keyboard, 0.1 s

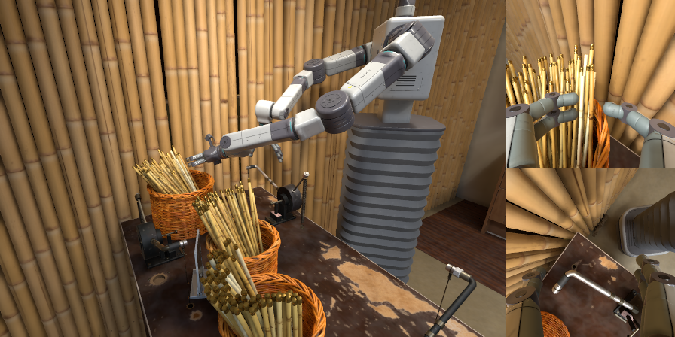R 58 422 1257, 3 98 21, 94 4 -32, 126, tips 0 -75 145, 12 73 147, -12 74 147. L -257 384 1096, -87 35 34, 39 8 92, 31, tips 0 25 129, 12 -23 130, -12 -24 130. Camera 625, 0 36 93, 100 1 0

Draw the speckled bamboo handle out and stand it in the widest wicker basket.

L> d11 r11 s6 z14 thumb 0 6 1 index 0 -6 1 middle 0 -6 1
